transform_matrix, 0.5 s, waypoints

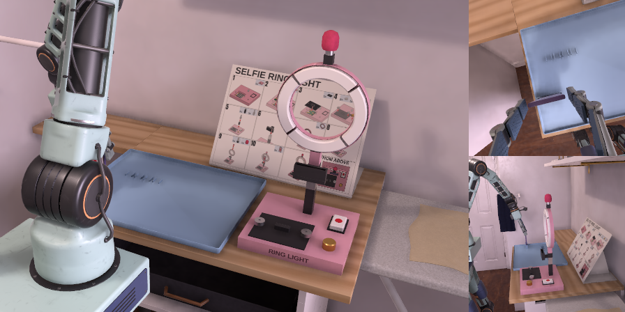R 421 262 138, 34 2 -94, 6 -100 0, 81. Base. Camera -559 -526 754, 82 34 -45, 41 -91 5
matrix: 0.940 0.059 0.336 0.421 0.056 -0.998 0.018 0.262 0.336 0.002 -0.942 0.138; gripper: 0.081
base: 0.000 0.000 0.000

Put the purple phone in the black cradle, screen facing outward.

matrix: 0.939 0.059 0.338 0.422 0.056 -0.998 0.020 0.262 0.339 0.000 -0.941 0.134; gripper: 0.041
